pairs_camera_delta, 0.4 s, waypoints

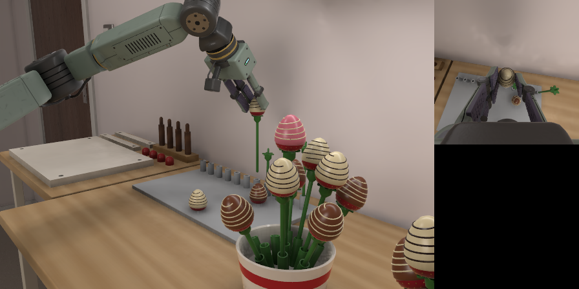R 82 -97 930, 46 60 66, 75 14 -65, 32. Base. Camera 358, -1 -97 -24

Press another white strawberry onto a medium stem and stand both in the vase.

position x=-54 y=-33 z=-130 rotation rx=-3.2 ry=+18.9 rz=+0.8 grip=-6 | base forward=+0 left=+0 turn_left=+0.0
